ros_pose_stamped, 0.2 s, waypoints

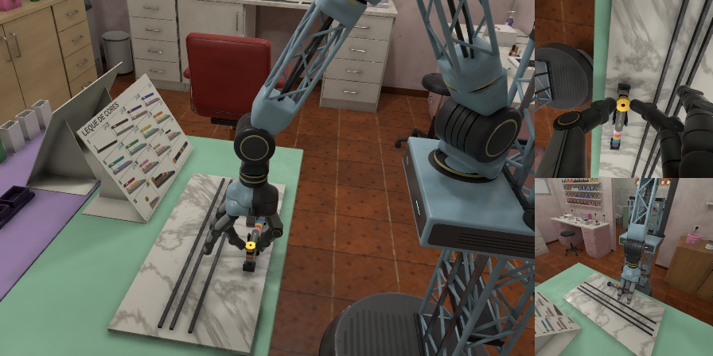R 539 211 95, 1 1 -100, 100 9 1, 20, tips 0 -24 176, 30 95 176, 0 20 178, -30 95 176. Camera 421 944 778, 10 -82 -56, -99 -15 5
pose: {position: {x: 0.5393, y: 0.2107, z: 0.0946}, orientation: {x: 0.674, y: 0.738, z: 0.004, w: 0.001}}
gripper: {position: 0.0205}
thumb: {thumb_x: 0.0000, thumb_y: -0.0241, thumb_z: 0.1755}
index: {index_x: 0.0303, index_y: 0.0947, index_z: 0.1761}
middle: {middle_x: 0.0000, middle_y: 0.0197, middle_z: 0.1776}
ring: {ring_x: -0.0303, ring_y: 0.0951, ring_z: 0.1758}

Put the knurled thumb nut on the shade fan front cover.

pose: {position: {x: 0.5394, y: 0.2108, z: 0.0945}, orientation: {x: 0.830, y: 0.557, z: 0.005, w: -0.001}}
gripper: {position: 0.0057}
thumb: {thumb_x: 0.0000, thumb_y: -0.0149, thumb_z: 0.1728}
index: {index_x: 0.0303, index_y: 0.0946, index_z: 0.1762}
middle: {middle_x: 0.0000, middle_y: 0.0064, middle_z: 0.1730}
ring: {ring_x: -0.0303, ring_y: 0.0954, ring_z: 0.1756}
